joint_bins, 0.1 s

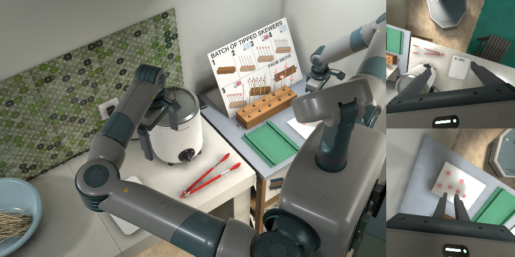R joints 6 94 -53 89 97 -43 -2, 322 -729 73, 0 0 -100, 8 100 0, 23. L joints 97 11 -84 92 -83 97 -98, 577 -38 411, 0 0 -100, 0 100 0, 128. Torso joints 814. Base. Camera -92 690 1518, 41 -54 -74, -85 -53 -8

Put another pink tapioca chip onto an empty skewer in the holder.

127 127 127 126 130 130 126 45 128 128 128 128 128 128 128 255 128 128 128 128
